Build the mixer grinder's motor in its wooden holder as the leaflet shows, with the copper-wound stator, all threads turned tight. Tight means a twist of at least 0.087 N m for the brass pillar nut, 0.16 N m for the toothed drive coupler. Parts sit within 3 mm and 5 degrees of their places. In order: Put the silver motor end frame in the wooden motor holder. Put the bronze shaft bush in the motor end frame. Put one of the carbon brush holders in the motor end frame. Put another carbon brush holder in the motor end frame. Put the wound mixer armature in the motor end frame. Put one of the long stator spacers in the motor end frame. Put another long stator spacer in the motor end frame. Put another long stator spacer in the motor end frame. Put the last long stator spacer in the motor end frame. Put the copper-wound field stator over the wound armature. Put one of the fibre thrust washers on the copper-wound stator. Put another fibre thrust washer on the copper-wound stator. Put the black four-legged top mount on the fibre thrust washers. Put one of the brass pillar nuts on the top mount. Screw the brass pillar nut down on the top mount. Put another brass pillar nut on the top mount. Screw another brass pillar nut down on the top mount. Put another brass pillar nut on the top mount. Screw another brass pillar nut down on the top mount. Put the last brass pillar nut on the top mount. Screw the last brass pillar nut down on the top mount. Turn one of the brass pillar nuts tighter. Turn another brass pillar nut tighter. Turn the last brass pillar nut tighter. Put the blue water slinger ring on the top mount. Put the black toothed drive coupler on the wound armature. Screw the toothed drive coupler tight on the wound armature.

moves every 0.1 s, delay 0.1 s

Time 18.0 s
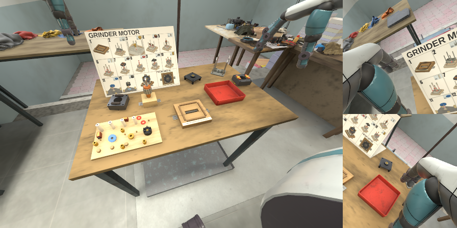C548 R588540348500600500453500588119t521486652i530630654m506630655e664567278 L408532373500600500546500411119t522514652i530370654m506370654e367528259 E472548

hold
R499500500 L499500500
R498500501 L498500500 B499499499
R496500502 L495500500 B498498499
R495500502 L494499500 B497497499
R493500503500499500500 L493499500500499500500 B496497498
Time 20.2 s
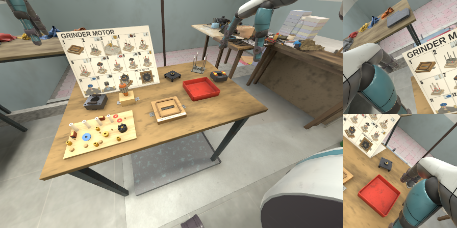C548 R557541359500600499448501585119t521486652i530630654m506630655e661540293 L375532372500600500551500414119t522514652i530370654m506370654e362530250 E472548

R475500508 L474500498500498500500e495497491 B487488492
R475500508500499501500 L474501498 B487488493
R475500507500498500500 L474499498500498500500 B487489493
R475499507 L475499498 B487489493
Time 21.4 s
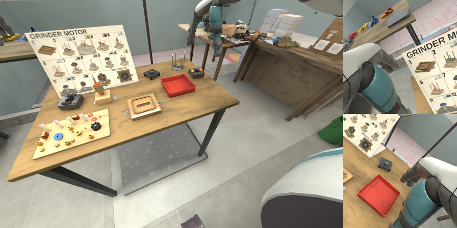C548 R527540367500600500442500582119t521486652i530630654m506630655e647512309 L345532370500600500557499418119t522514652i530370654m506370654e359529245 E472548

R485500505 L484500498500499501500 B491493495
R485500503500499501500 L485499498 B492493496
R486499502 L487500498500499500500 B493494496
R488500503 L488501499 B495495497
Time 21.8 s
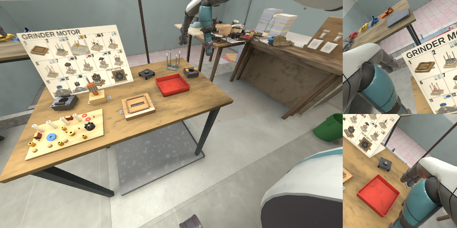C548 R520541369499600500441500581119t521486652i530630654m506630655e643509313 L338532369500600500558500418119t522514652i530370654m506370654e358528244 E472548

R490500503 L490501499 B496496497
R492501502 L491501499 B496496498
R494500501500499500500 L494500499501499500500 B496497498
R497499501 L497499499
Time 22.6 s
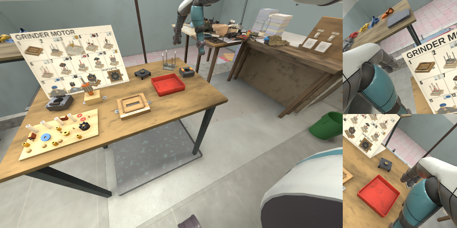C548 R515541370499600500440500580119t521486652i530630654m506630655e639506315 L334532368500600500559500419119t522514652i530370654m506370654e357528243 E472548

hold
E501500
E517495
E545485
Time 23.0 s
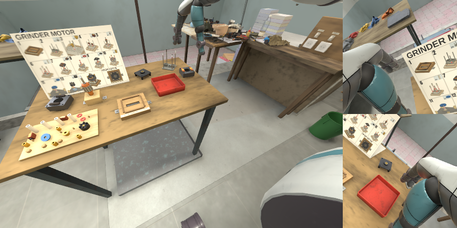C548 R516540370499600500441500581119t521486652i530630654m506630655e640506314 L334532369500600500559500419119t522514652i530370654m506370654e357528244 E472548

E578474
E600467
E604466
E585472
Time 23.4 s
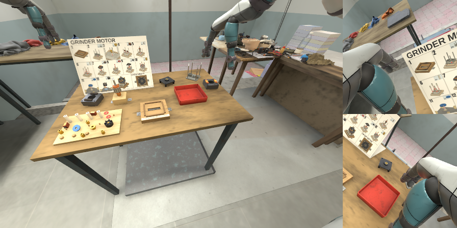C542 R559543357499600500468500595119t521486652i530630654m506630655e659508266 L385534412500600500531500405119t522514652i530370654m506370654e369530286 E490542

E553483
hold
hold
hold
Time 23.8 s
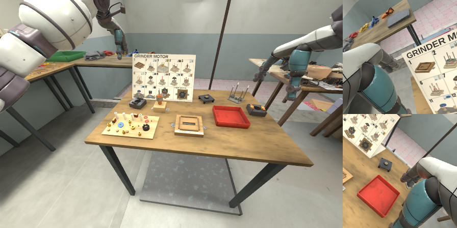C538 R588545339499600500492500600119t521486652i530630654m506630655e664510227 L432536433500600500508500400119t522514652i530370654m506370654e386532314 E504538

hold
hold
hold
R502502506
R504505513500499500500
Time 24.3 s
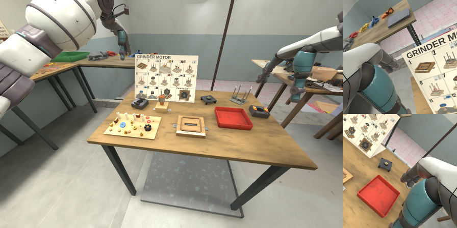C538 R589545340499600500492500600119t521486652i530630654m506630655e664510226 L433536433500600500507500400119t522514652i530370654m506370654e387532315 E504538

R508510525500497500500
R512514535500494500500
R514517542500492500500
R515518545500491500500
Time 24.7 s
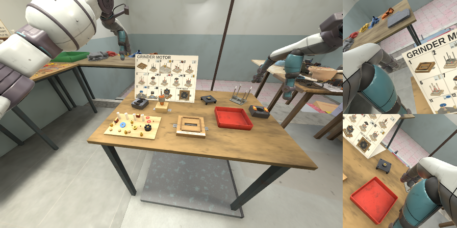C538 R593550353499600499484501599119t521486652i530630654m506630655e662508233 L433536433500600500507500400119t522514652i530370654m506370654e387532315 E504538

R515518546501490500500e492502528
R515518546501489500500
R516519546501489500500
R516518547501488500500
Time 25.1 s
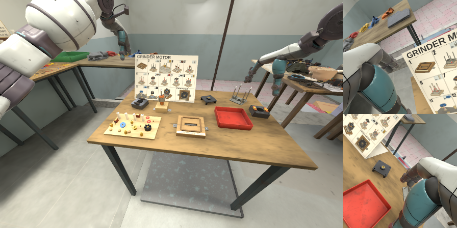C538 R599557372500600499469501595119t521486652i530630654m506630655e657507246 L433536433500600500507500400119t522514652i530370654m506370654e387532315 E504538

R515519547501488500500
R515518547501488500500
R515518546501488500500
R515518546501488500500
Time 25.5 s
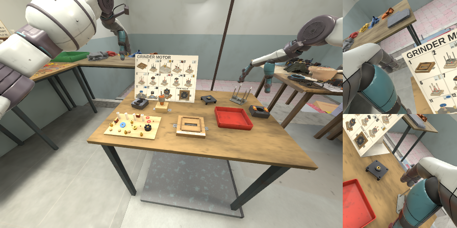C538 R606565392499600499453501588119t521486652i530630654m506630655e650510262 L433536433500600500507500400119t522514652i530370654m506370654e387532315 E504538

R515519546501489500500
R514518546501491500500
R513517544501493500500
R512515539501494499500
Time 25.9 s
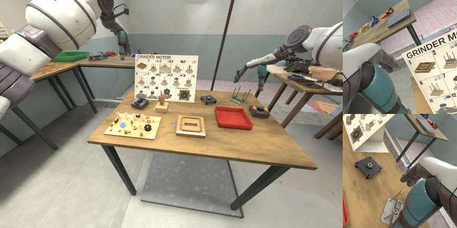C538 R612573411499600499441500580119t521486652i530630654m506630655e638518281 L433536433500600500507500400119t522514652i530370654m506370654e387532315 E504538

R510512529
R506507518501499499500
R503502508
hold
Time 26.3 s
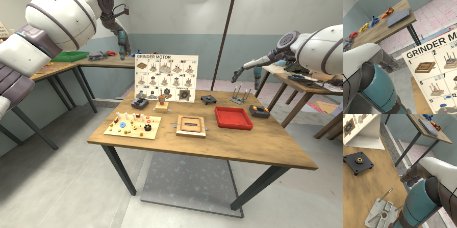C538 R615576420499600499438500578119t521486652i530630654m506630655e630522291 L433536433500600500507500400119t522514652i530370654m506370654e387532315 E504538

hold
hold
hold
Ri499500500m500492500
Ri496500500m500468494
